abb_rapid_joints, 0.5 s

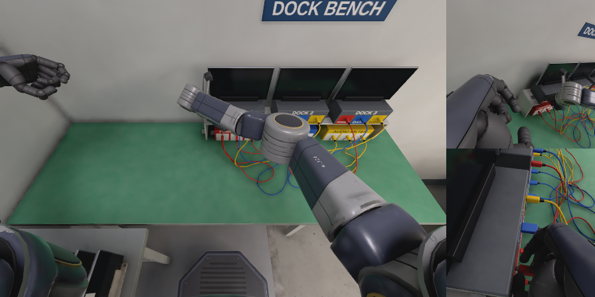R joints -19 75 -81 28 40 -91 162, 651 6 947, 52 9 -85, -17 -96 -21, 7, tips 17 31 106, 18 63 108, 6 44 73, -10 41 64, -21 40 58. L joints 67 72 -35 62 107 -103 9, 479 386 1227, -16 -82 -56, -98 19 0, 12, tips 18 -28 107, 17 -66 108, 6 -43 74, -10 -40 66, -21 -39 59. Torso joints 644. Base. Head 0 54. Camera 107 3 1495, 59 0 -81, 0 -100 0
T_ROB_R: MoveAbsJ [-19.4,75.1,-81.0,27.5,40.2,-91.3,162.5], vmax, fine, tool0;
T_ROB_R: g_MoveTo 7.4;
T_ROB_R: Set_thumb [16.9,30.8,105.9];
T_ROB_R: Set_index [17.8,62.7,108.0];
T_ROB_R: Set_middle [6.0,43.7,73.5];
T_ROB_R: Set_ring [-9.6,41.0,64.2];
T_ROB_R: Set_little [-21.2,39.6,57.9];
T_ROB_L: MoveAbsJ [66.8,72.2,-35.0,61.8,107.1,-102.8,8.6], vmax, fine, tool0;
T_ROB_L: g_MoveTo 11.7;
T_ROB_L: Set_thumb [17.7,-27.9,106.8];
T_ROB_L: Set_index [17.4,-65.8,107.8];
T_ROB_L: Set_middle [6.3,-43.5,74.0];
T_ROB_L: Set_ring [-10.2,-39.7,65.8];
T_ROB_L: Set_little [-21.5,-39.1,59.4];
Set_torso [643.6];
Set_base [0.0,0.0,0.0];
Set_head [0.1,54.0];

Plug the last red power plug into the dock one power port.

T_ROB_R: MoveAbsJ [-18.3,74.9,-81.1,29.9,39.7,-92.1,163.4], vmax, fine, tool0;
T_ROB_R: g_MoveTo 8.7;
T_ROB_R: Set_thumb [18.8,29.1,106.4];
T_ROB_R: Set_index [17.7,62.3,107.9];
T_ROB_R: Set_middle [5.9,43.4,73.8];
T_ROB_R: Set_ring [-9.6,40.0,65.8];
T_ROB_R: Set_little [-21.3,39.5,59.5];
T_ROB_L: Set_thumb [17.7,-28.0,107.3];
T_ROB_L: Set_index [17.9,-66.1,107.8];
T_ROB_L: Set_middle [6.3,-43.6,74.3];
T_ROB_L: Set_ring [-10.4,-39.8,66.0];
T_ROB_L: Set_little [-21.0,-39.6,58.5];
Set_base [0.1,0.0,0.0];
Set_head [-0.1,53.8];
